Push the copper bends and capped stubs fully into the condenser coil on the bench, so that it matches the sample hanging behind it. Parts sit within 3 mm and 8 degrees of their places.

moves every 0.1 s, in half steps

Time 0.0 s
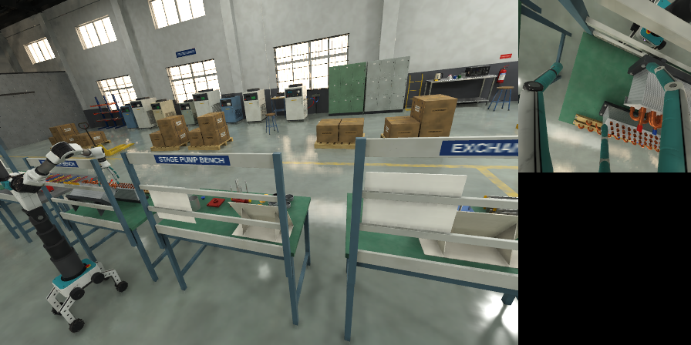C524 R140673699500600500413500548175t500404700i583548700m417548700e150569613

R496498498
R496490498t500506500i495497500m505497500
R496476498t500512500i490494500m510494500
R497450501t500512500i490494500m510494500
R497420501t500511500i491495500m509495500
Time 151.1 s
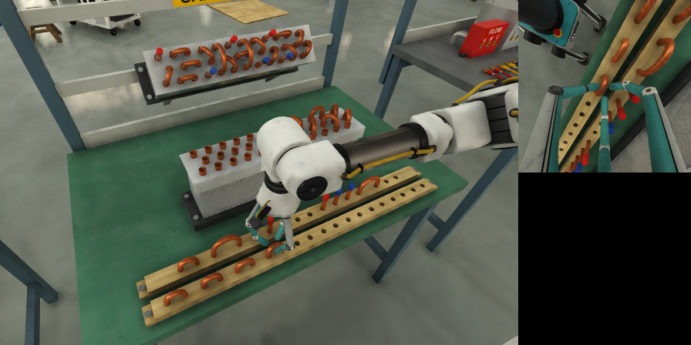C545 R513651342500600500454500589021t500482700i514508700m485509699e603567351

Rt500500499i495497500m504498500
Rt500500499i495497500m504498500
Ri495497500m504498500
Rt500499500i495497500m504498500
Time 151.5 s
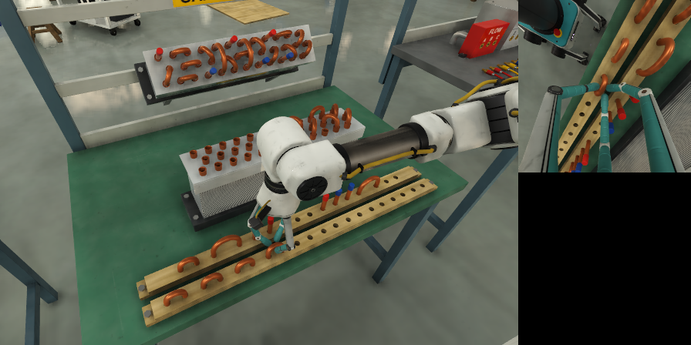C545 R513651342500600500454500589014t500482699i508505700m489506699e603567351

Ri495497500m504498500
Ri500500499m504497500
Rm504497500
Rm504497500
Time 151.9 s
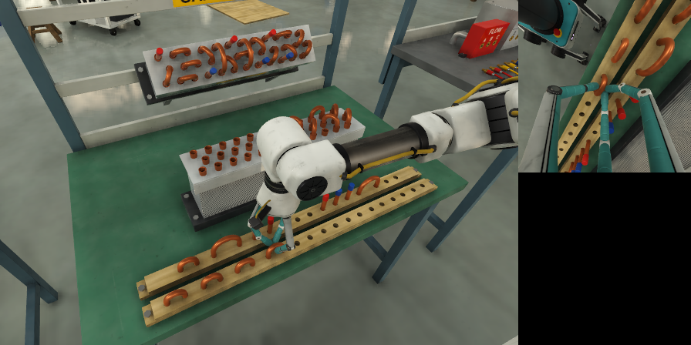C545 R513651342500600500454500589011t500480699i507504699m494504700e603567351

Ri499499500m501499500
Rt500502500i497498500m501499499
R500498494t500503499i497498499
R505498488m502498499
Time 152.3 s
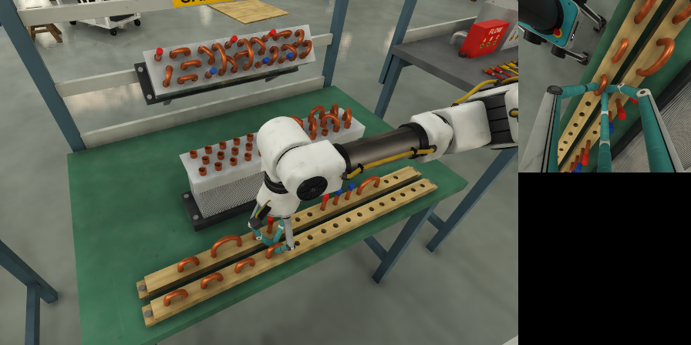C545 R513651342500600500454500589009t500481699i506504699m494504699e603567351

R506492486
R505480488e508488506
R502456493
R499430498
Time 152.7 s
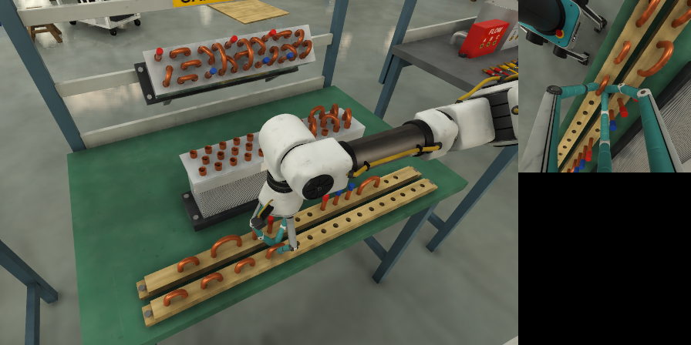C545 R514648340500600500454500589009t500481699i506504699m494504699e604566351

R496404501
R494384508
R491378519499508498500
R486384531499522498500e491450532
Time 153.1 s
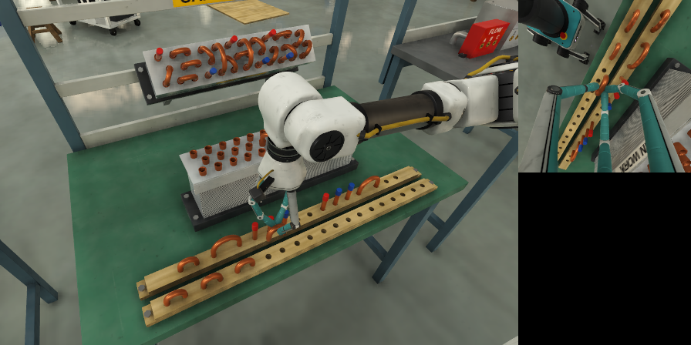C545 R513630342499600500456500590009t500481699i506504699m494504699e604560355

R484394544499536498500
R479402554500544500500
R475406564500548500500
R473408569500550500500
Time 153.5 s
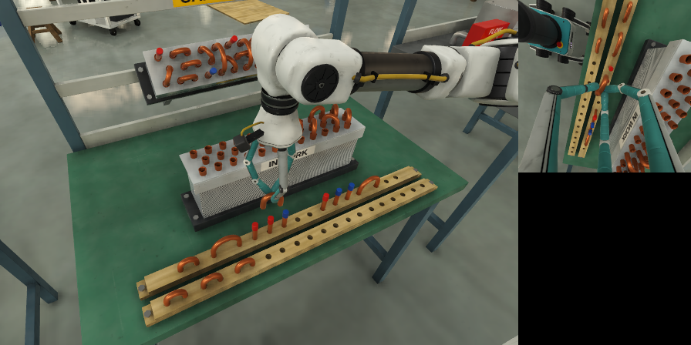C545 R510614352499600500479500598009t500481699i506504699m494504699e601553359

R471414571499550498500e473450527
R470422574499550498500e474436531
R468432581500550500500e473438529
R467446587502550499500
